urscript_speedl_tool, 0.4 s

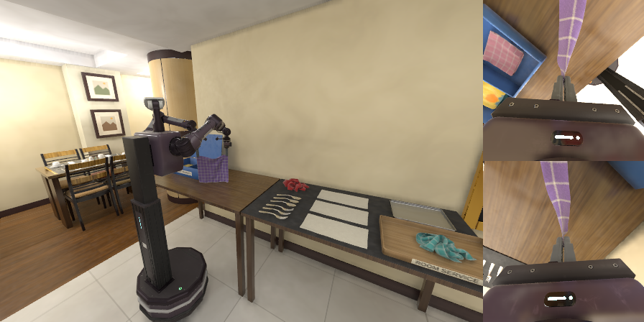R -144 380 1624, -4 100 0, -5 0 100, 3. L -407 380 1611, 4 100 0, 4 0 -100, 3. Base. Camera 656, -1 26 96, 100 3 0

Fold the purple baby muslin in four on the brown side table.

speedl(in_tool([-0.001, -0.065, 0.058, 0.00, 0.00, 0.00]), a=5) # right
rq_move(245) # right
speedl(in_tool([0.000, 0.064, 0.057, 0.00, 0.00, 0.00]), a=5) # left
rq_move(243) # left
set_base([0.000, 0.000, 0.000])
